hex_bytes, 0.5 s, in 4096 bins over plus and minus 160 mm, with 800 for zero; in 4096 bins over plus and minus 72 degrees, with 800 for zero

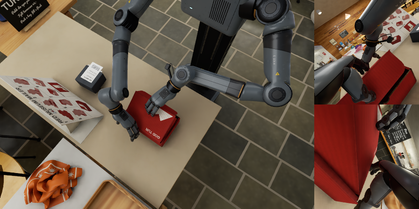R -192 963 233, -21 93 -30, 82 0 -57, 96, tips 17 -12 122, 29 106 123, 6 107 125, -18 106 121. L -43 870 323, -20 97 -12, 75 23 62, 62, tips 16 -9 123, 27 -87 125, 6 -87 124, -16 -84 121. Base. Camera 1821, -4 93 35, 100 4 0

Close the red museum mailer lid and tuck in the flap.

8008008008008008000008008008008008008008008008008008008007E77EE86691582786D9898017C88047FB8427FF800839801804834800800800800
